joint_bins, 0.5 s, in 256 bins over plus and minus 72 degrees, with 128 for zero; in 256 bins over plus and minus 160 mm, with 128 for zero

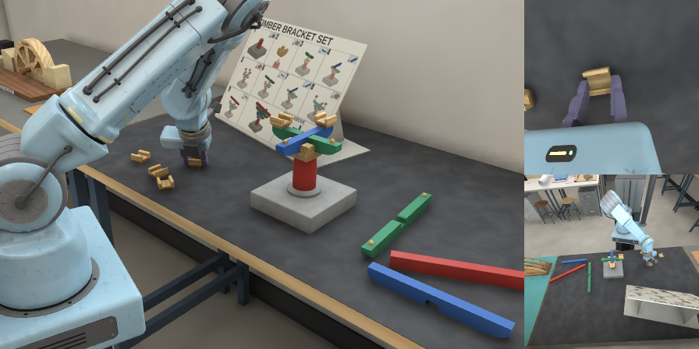R joints 9 51 55 127 84 -36 86, 452 269 838, 27 30 -91, 75 -66 0, 30. Torso joints 491. Base. Camera 14 -752 1352, 45 77 -45, 86 -50 0

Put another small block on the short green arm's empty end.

141 110 135 134 149 137 111 87 128 128 128 128
